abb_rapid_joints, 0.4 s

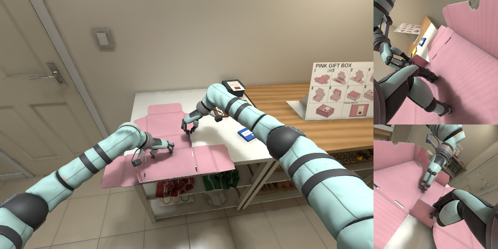R joints 70 30 -49 50 123 -87 -38, 591 -99 924, -3 0 -100, 6 100 0, 0, tips 12 37 102, 18 46 104, 3 47 104. L joints 51 30 -46 87 80 -69 -9, 525 30 875, 17 2 -98, -27 96 -3, 63, tips 12 0 104, 18 -75 106, 3 -77 105. Torso joints 277. Base. Head -8 38. Camera 124 -12 1411, 73 -11 -68, -14 -99 1
T_ROB_R: MoveAbsJ [70.1,30.1,-48.7,49.6,123.2,-87.5,-38.2], vmax, fine, tool0;
T_ROB_R: g_MoveTo 0.0;
T_ROB_R: Set_thumb [12.2,37.0,102.1];
T_ROB_R: Set_index [17.5,45.9,103.9];
T_ROB_R: Set_middle [2.7,47.1,103.7];
T_ROB_L: MoveAbsJ [51.5,30.1,-46.2,86.6,80.3,-68.5,-9.1], vmax, fine, tool0;
T_ROB_L: g_MoveTo 63.3;
T_ROB_L: Set_thumb [11.5,-0.3,103.9];
T_ROB_L: Set_index [18.2,-75.2,105.7];
T_ROB_L: Set_middle [3.4,-77.2,104.9];
Set_torso [276.8];
Set_base [0.0,0.0,0.0];
Set_head [-8.0,37.7];

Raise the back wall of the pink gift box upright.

T_ROB_R: MoveAbsJ [69.3,32.4,-49.1,54.9,124.6,-89.1,-33.3], vmax, fine, tool0;
T_ROB_R: Set_thumb [18.4,66.5,83.3];
T_ROB_R: Set_index [16.1,25.1,92.1];
T_ROB_R: Set_middle [4.1,35.4,98.1];
T_ROB_L: MoveAbsJ [50.2,29.8,-45.9,85.6,79.8,-66.6,-11.5], vmax, fine, tool0;
T_ROB_L: g_MoveTo 61.9;
T_ROB_L: Set_thumb [12.6,-3.0,104.5];
T_ROB_L: Set_index [18.1,-77.1,105.6];
T_ROB_L: Set_middle [3.4,-77.4,104.9];
